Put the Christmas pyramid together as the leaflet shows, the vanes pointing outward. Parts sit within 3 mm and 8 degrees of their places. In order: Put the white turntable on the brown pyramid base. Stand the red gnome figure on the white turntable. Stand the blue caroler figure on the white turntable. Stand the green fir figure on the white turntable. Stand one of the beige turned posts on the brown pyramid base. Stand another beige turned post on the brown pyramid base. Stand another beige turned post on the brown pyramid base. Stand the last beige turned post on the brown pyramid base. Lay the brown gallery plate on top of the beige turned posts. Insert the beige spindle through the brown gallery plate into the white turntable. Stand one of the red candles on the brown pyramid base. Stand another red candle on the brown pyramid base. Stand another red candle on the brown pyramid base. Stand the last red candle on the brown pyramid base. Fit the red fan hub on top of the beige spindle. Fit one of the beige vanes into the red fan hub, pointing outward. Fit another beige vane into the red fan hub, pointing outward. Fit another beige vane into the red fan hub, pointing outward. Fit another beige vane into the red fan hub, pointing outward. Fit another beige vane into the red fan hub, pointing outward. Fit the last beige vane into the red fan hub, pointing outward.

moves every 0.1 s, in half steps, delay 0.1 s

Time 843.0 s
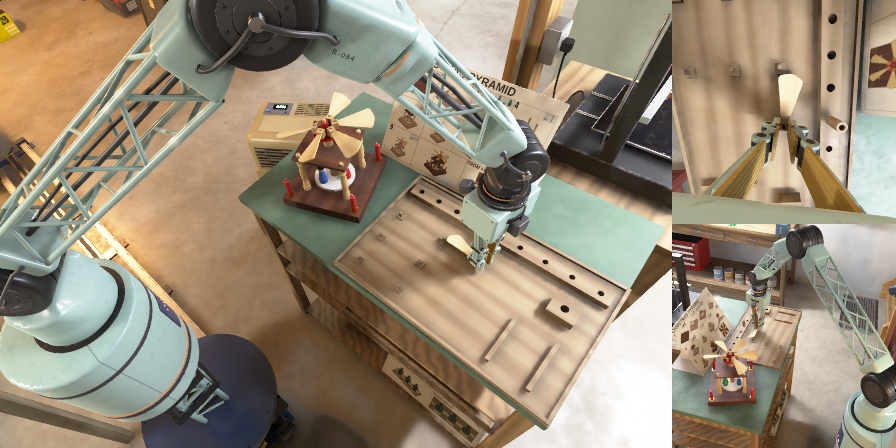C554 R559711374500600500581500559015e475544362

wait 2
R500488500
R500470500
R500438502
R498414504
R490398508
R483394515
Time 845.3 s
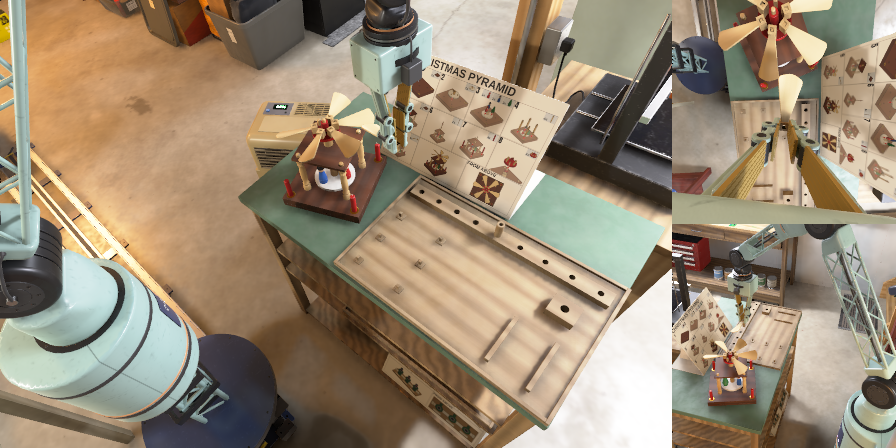C554 R511650417501600500580499560015e422497378

R415486576
R415486576
R415486576
R415488576
R417492576502498504500
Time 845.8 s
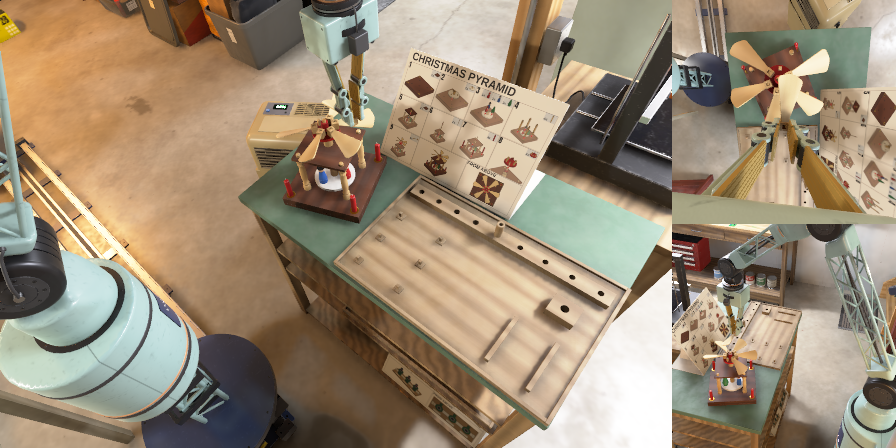C554 R487646439501600500579499561015e406491387

R417502574
R423518570
R442536553
R464548534
R483544515504500506500
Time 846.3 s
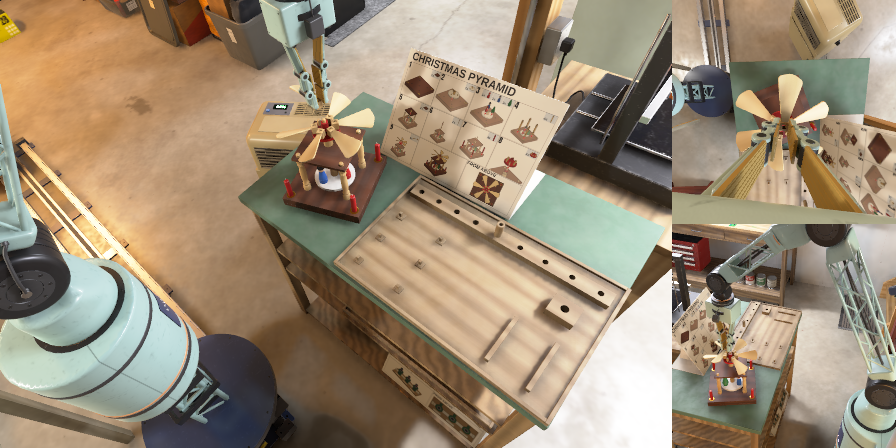C554 R469649456500600500579500561015e400492395

R494530504
R500514500
hold
hold
hold
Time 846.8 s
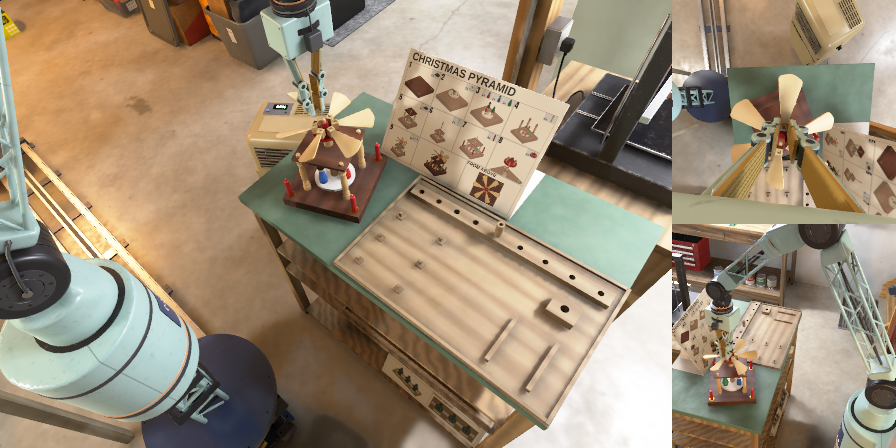C554 R467655457498600502579501561015e402493396

R500502498
R502502496500498498500
R504502494
R506502492
R506504492500500498500
R506504492
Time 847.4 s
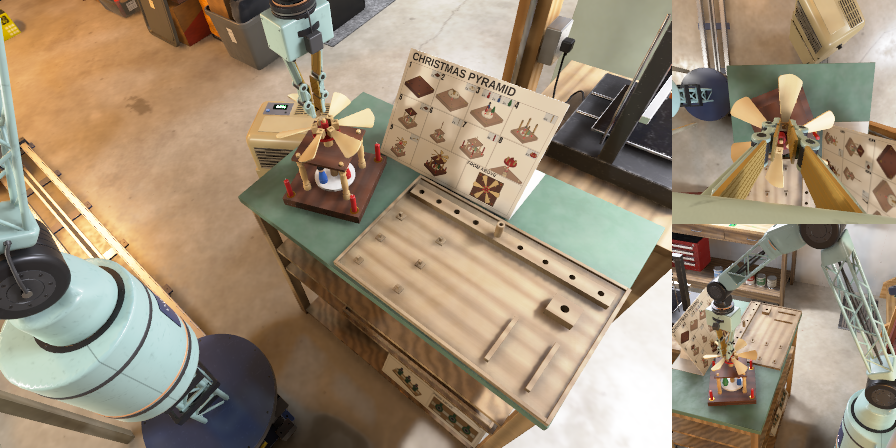C554 R468655456499600502578500562015e402493396

R504506494500498496500
R502508498
R500508500
R500508500
R500510498
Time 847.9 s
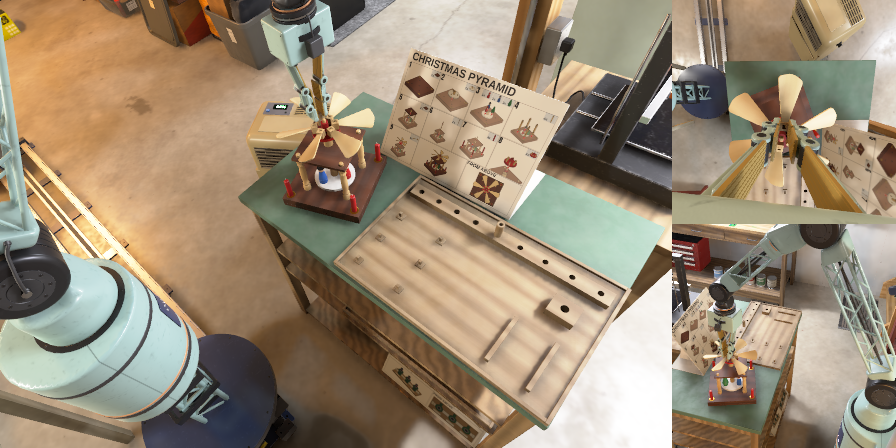C554 R469657455501600502578498563015e402493396

R500510500
R500506500
R500502500
hold
hold
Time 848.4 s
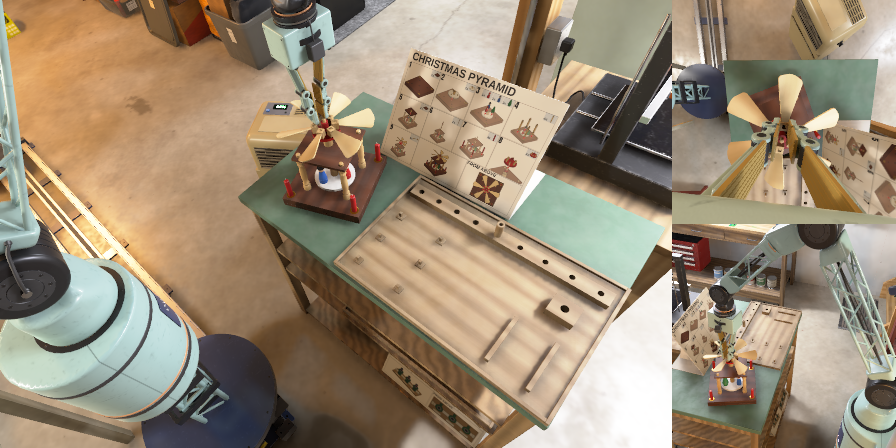C554 R469659455501600502578498563015e403494397

R500500500500500500510
R500500500500500500505
hold
hold
hold
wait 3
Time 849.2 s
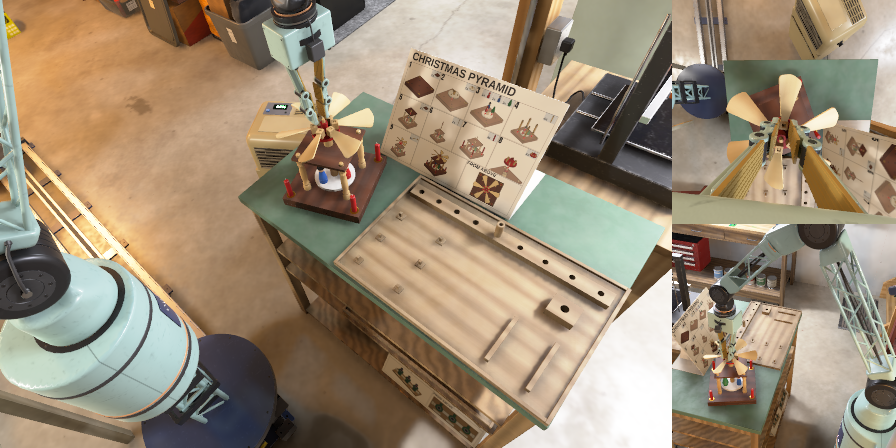C554 R469659455501600502578498563020e403494397

R500496500
R500488500
R498484502
R496486506498500502500
R496492508496500502500
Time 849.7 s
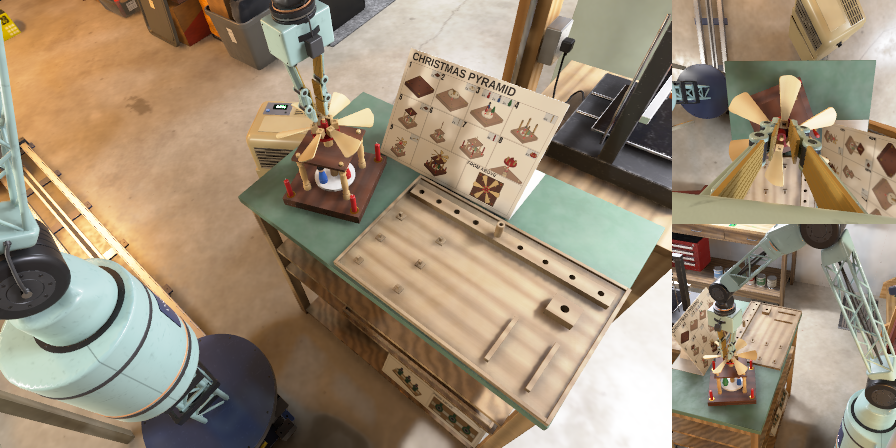C554 R469656455501600502578498563020e402493396

hold
R498500500
hold
R500500500500500500488
hold
hold
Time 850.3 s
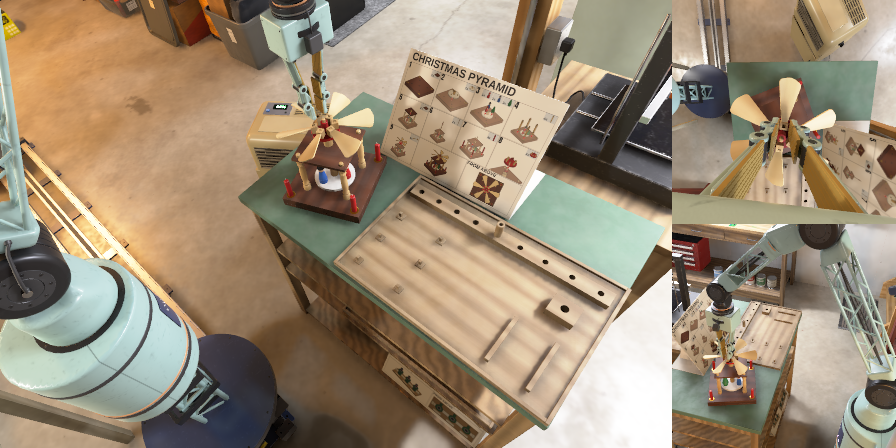C554 R468656456500600500578500563020e402493397

hold
hold
hold
R500504500
R500510500
